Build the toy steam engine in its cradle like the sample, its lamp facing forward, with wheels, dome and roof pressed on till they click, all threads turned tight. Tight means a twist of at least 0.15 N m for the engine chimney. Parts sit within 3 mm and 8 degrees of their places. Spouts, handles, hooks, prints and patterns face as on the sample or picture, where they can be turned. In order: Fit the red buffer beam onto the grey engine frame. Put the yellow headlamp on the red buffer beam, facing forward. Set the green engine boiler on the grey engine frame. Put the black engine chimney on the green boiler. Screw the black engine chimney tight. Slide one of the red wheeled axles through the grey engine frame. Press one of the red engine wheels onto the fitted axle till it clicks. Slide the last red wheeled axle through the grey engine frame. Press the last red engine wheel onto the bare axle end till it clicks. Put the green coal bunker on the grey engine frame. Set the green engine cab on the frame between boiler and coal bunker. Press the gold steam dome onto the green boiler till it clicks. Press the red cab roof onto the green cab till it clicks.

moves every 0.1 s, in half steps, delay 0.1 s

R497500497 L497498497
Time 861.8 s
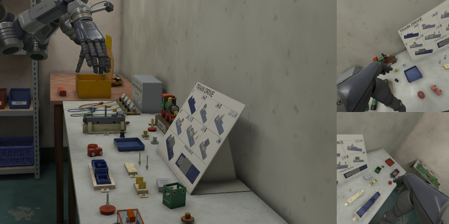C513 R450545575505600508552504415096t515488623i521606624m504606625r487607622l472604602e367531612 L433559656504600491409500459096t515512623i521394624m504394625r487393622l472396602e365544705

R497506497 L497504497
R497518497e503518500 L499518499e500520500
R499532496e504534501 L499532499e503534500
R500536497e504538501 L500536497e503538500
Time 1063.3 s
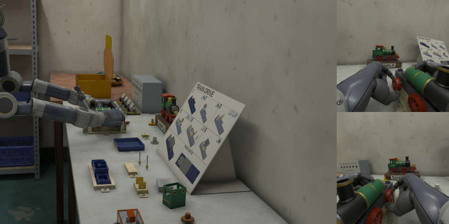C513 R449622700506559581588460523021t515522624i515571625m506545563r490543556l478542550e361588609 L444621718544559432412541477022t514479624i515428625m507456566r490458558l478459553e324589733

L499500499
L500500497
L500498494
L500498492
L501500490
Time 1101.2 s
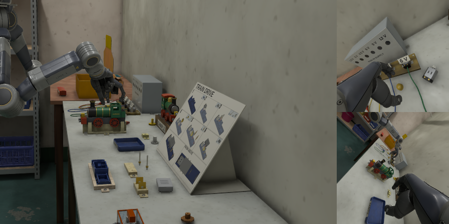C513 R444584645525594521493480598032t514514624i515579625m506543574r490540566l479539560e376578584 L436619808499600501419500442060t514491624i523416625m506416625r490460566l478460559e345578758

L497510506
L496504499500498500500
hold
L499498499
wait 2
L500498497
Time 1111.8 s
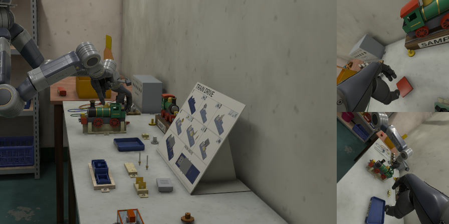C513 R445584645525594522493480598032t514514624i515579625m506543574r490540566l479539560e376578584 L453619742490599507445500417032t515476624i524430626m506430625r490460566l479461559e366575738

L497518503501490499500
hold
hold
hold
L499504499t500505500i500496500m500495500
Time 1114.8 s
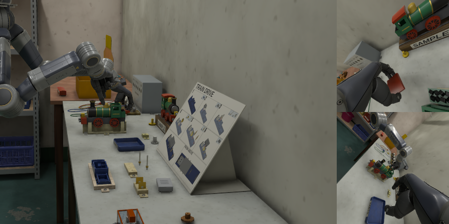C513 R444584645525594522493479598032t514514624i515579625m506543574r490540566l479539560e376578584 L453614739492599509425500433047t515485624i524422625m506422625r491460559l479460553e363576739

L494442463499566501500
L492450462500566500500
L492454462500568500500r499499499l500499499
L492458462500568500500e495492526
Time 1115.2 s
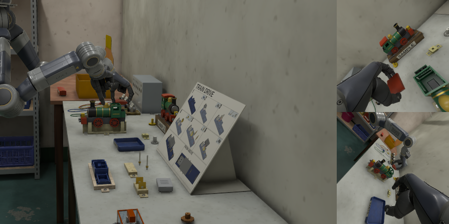C513 R445584645525594522493479598032t514514624i515579625m506543574r490540566l479539560e376578584 L452602730497599512402499479047t515485624i524422625m506422625r491459557l479459552e358578744

L492462462500568500500e501486528
L492468462499568501500t500482497r500499499
L492472462499568501500
L492476462499568499500
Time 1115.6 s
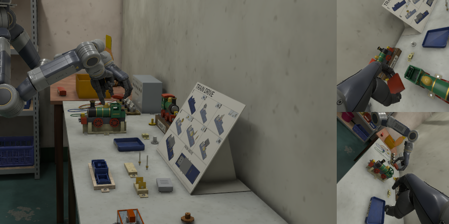C513 R444584645525594522493480598032t514514624i515579625m506543574r490540566l479539560e376578584 L451595723502599512403499524047t515485624i524422625m506422625r490458557l478458551e358576749

L491480463499568499500
L491486463499568501500
L492494465499568501500
L492506468499566499500
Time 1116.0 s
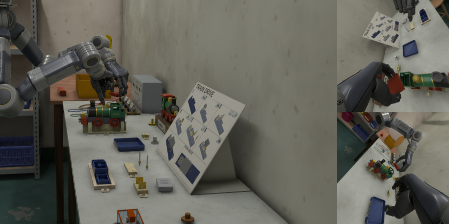C513 R444584645525594522493480598032t514514624i515579625m506543574r490540566l479539560e376578584 L449591713508599509433499574047t514485624i524422625m506422625r490458556l478458551e362571752

L492518473499562499500
L495522482500550500500
L497522492500532500500
L497516497500516500500
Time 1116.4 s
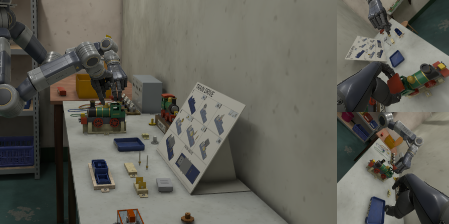C513 R445584645525594522493480598032t514514624i515579625m506543574r490540566l479539560e376578584 L449595708511599504469499595047t514485624i524422625m506422625r490458556l478458551e368567752

hold
L496500501
L496498501499500499500t502482497r500499500
hold
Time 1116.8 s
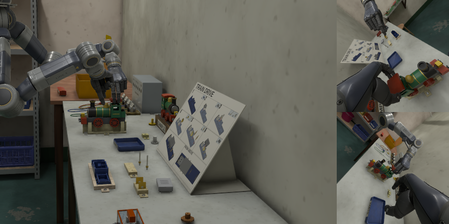C513 R444584645525594522493480598032t514514624i515579625m506543574r490540566l479539560e376578584 L448596708511599504473499596047t514485624i524422625m506422625r490458556l478458551e368567751

hold
L499504501t503471493i499514498m499515496
L499510501t504457485i498521495m499522493
L497510500t505456484i498522495m499523492
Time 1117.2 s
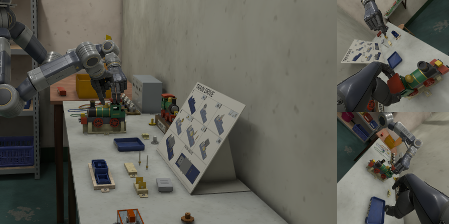C513 R444584645525594522493480598032t514514624i515579625m506543574r490540566l479539560e376578584 L449597708512599503473500596047t515484624i524422625m506423625r490457556l478458551e368567751

L497510500t505455484i498524495m499524492
L497510500
L497508500t504455483
L497508500
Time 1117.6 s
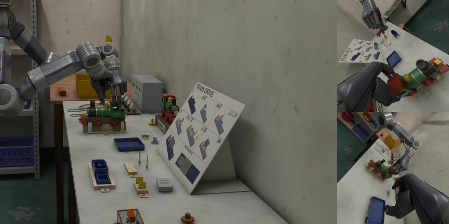C513 R444584645525594522493480598032t514514624i515579625m506543574r490540566l479539560e376578584 L448600708512599503473500596046t515484625i525423626m506423625r490457556l478458551e367568751

L497508500
L497512500t505456484i497522494
L497516500
L497520500
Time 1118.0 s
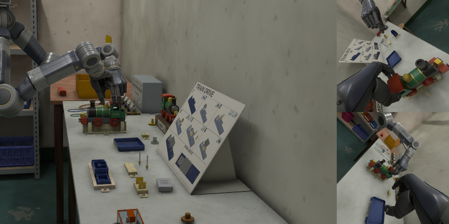C513 R444584645525594522493480598032t514514624i515579625m506543574r490540566l479539560e376578584 L448600708512599503473500596046t514484624i524423625m506423625r490457556l478458551e367568751

L496524501501500501500
L496528501t505454483i498523494
L496532501
hold
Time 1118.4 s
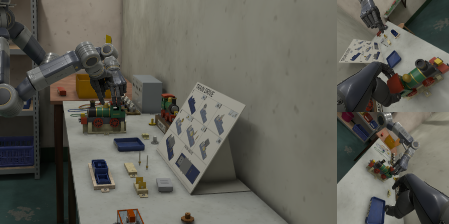C513 R444584645525594522493479598032t514514624i515579625m506543574r490540566l479539560e376578584 L448601707513599503473500596046t514485624i523424625m505424625r490457556l478458551e367568750

hold
L497534503
L497536503
L497538503
L497540503
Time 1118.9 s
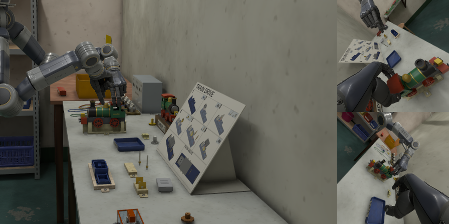C513 R444584645525594522493479598032t514514624i515579625m506543574r490540566l479539560e376578584 L448601707513599503473500596046t514485624i523424625m505424624r490457556l478458551e367569750

hold
hold
L497520503500500503500t503474495i499512498m500512497e496502504
L499502501500500500500t500499500i500500501m500501500
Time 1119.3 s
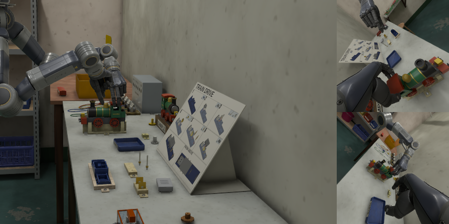C513 R444584645525594522493479598032t514514624i515579625m506543574r490540566l479539560e376578584 L448601707514599504473500596046t514485624i523424625m505424624r490457556l478458551e367569750

L499500501t500502500i500499500m500499500
L497498500t500502500i500498500m500498500
L496482501t499503500i500497500m500497500
L493462504t500507499i500492500m500492500r500501502l500501501
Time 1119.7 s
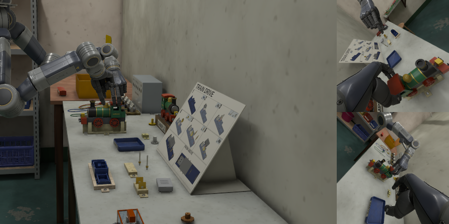C513 R445584645525595522493480598032t514514624i515579625m506543574r490540566l479539560e376578584 L448600707513599504473500596051t514488624i524422625m506422625r490457556l478458551e366569751

L475440523497496497500t500506499i500491500m500491500r500502504l500502504
L453428546494492494500t501503500i500495500m500495500r500501503l500501503
L433436569491490492500t501500501m501499501r500501506l501501505
L421448582491488492500t501499501r500501505l501501504
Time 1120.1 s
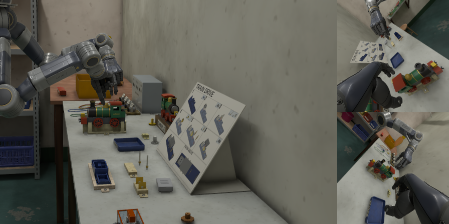C513 R445584645525594522493479598032t514514624i515579625m506543574r490540566l479539560e376578584 L442587714517599501469504595065t514494624i524414625m506414625r490459560l478460554e363569755

L415458588494488492500t500498500r500501505l501501504e424526524
L413464588494490492500t500499500l500500502e424524518
L411472589493490493500e427526507
L411480589493488493500l500500501e429526499
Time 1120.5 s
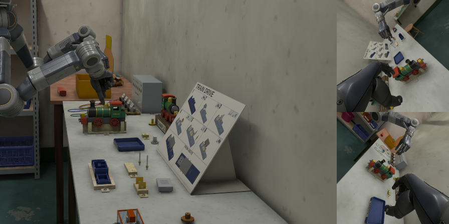C513 R444584645525594522493479598032t514514624i515579625m506543574r490540566l479539560e376578584 L424578734524597498462512592063t515492624i524414625m507415626r490460565l479461559e346575760

L414490587494488492500
L422502578494490492500
L446514553496492493500
L471522527497496497500
